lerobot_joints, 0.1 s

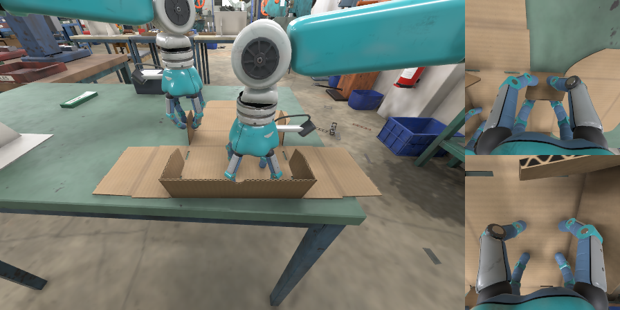R joints 68 22 -79 89 69 -82 -55, 405 -36 15, 0 0 -100, -71 71 0, 68, tips 0 -41 123, 41 0 123, 0 40 123, -41 0 123. L joints 73 24 -72 63 77 -82 -80, 542 108 58, 1 1 -100, 67 74 1, 23, tips 0 18 123, 18 0 123, 0 -19 123, -18 0 123. Torso joints 486. Base. Head 0 40. Camera 160 0 269, 77 0 -64, 0 -100 0
{"right_j1.pos": 67.6, "right_j2.pos": 22.1, "right_j3.pos": -78.5, "right_j4.pos": 89.3, "right_j5.pos": 69.4, "right_j6.pos": -81.5, "right_j7.pos": -54.5, "right_grip.pos": 54, "right_thumb_x.pos": 0.0, "right_thumb_y.pos": -41.3, "right_thumb_z.pos": 123.0, "right_index_x.pos": 40.6, "right_index_y.pos": 0.0, "right_index_z.pos": 123.0, "right_middle_x.pos": 0.0, "right_middle_y.pos": 40.2, "right_middle_z.pos": 122.8, "right_ring_x.pos": -41.0, "right_ring_y.pos": 0.0, "right_ring_z.pos": 122.8, "left_j1.pos": 73.3, "left_j2.pos": 24.3, "left_j3.pos": -72.1, "left_j4.pos": 63.1, "left_j5.pos": 77.4, "left_j6.pos": -81.9, "left_j7.pos": -79.6, "left_grip.pos": 19, "left_thumb_x.pos": 0.0, "left_thumb_y.pos": 17.9, "left_thumb_z.pos": 123.2, "left_index_x.pos": 18.1, "left_index_y.pos": 0.0, "left_index_z.pos": 122.9, "left_middle_x.pos": 0.0, "left_middle_y.pos": -18.9, "left_middle_z.pos": 123.2, "left_ring_x.pos": -18.1, "left_ring_y.pos": 0.0, "left_ring_z.pos": 123.1, "t1.pos": 485.8, "forward.pos": 0.0, "left.pos": 0.0, "turn_left.pos": 0.0, "pan.pos": 0.0, "tilt.pos": 39.9}

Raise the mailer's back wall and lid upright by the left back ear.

{"right_j1.pos": 66.9, "right_j2.pos": 21.7, "right_j3.pos": -79.2, "right_j4.pos": 88.3, "right_j5.pos": 68.7, "right_j6.pos": -80.7, "right_j7.pos": -54.8, "right_grip.pos": 54, "right_thumb_x.pos": 0.0, "right_thumb_y.pos": -41.3, "right_thumb_z.pos": 123.0, "right_index_x.pos": 36.4, "right_index_y.pos": 0.0, "right_index_z.pos": 123.2, "right_middle_x.pos": 0.0, "right_middle_y.pos": 40.2, "right_middle_z.pos": 123.8, "right_ring_x.pos": -46.0, "right_ring_y.pos": 0.0, "right_ring_z.pos": 124.8, "left_j1.pos": 73.3, "left_j2.pos": 24.3, "left_j3.pos": -72.1, "left_j4.pos": 62.8, "left_j5.pos": 77.5, "left_j6.pos": -81.9, "left_j7.pos": -79.8, "left_grip.pos": 12, "left_thumb_x.pos": 0.0, "left_thumb_y.pos": 12.9, "left_thumb_z.pos": 123.1, "left_index_x.pos": 14.7, "left_index_y.pos": 0.0, "left_index_z.pos": 123.1, "left_middle_x.pos": 0.0, "left_middle_y.pos": -13.9, "left_middle_z.pos": 123.2, "left_ring_x.pos": -13.1, "left_ring_y.pos": 0.0, "left_ring_z.pos": 123.1, "t1.pos": 485.4, "forward.pos": 0.1, "left.pos": 0.0, "turn_left.pos": 0.0, "pan.pos": -0.1, "tilt.pos": 39.9}
